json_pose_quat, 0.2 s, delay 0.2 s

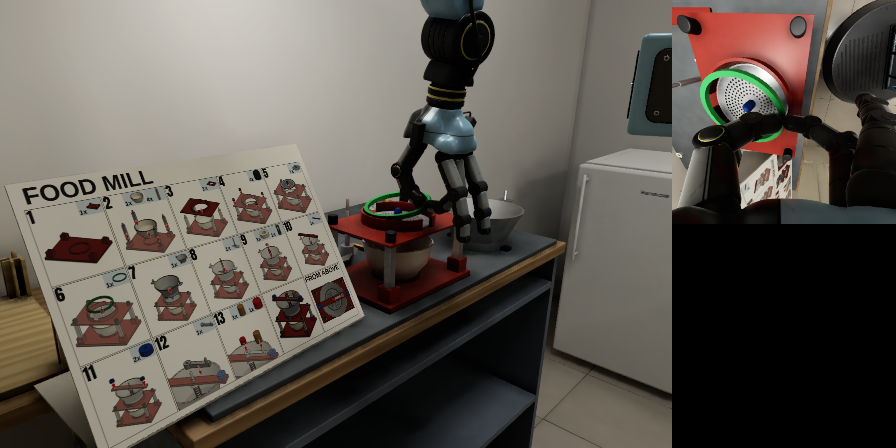R 457 -84 167, 15 -5 -99, -94 29 -16, 0, tips 0 -14 158, 30 100 174, 0 8 161, -30 100 173. Base. Camera 175 722 393, 47 -83 -29, -87 -50 0
{"arm": {"position": [0.457, -0.084, 0.167], "rotation": [0.044, -0.591, 0.803, -0.066], "gripper": 0.000, "thumb": [0.000, -0.014, 0.158], "index": [0.030, 0.100, 0.174], "middle": [0.000, 0.008, 0.161], "ring": [-0.030, 0.100, 0.173]}, "base": [0.000, 0.000, 0.000]}

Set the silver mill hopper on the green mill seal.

{"arm": {"position": [0.457, -0.084, 0.156], "thumb": [0.000, -0.010, 0.155], "middle": [0.000, 0.004, 0.159], "ring": [-0.030, 0.101, 0.173]}}
